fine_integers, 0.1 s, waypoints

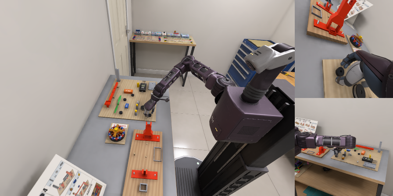R 441 -222 880, 0 1 -100, 70 72 1, 34, tips 12 16 104, 20 63 105, 5 63 106, -8 34 55, -18 33 50. Base. Camera 441 433 1614, 3 -75 -66, -100 -7 4
44147,-22177,88005,11774,29107,140,3370,1246,1625,10448,2002,6255,10535,519,6256,10570,-817,3352,5545,-1808,3276,5016,0,0,0

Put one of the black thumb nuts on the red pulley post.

44222,-22161,87467,11780,29091,29,3374,1252,1559,10453,2006,6271,10538,517,6250,10573,-817,3352,5578,-1792,3268,5045,11,-33,0
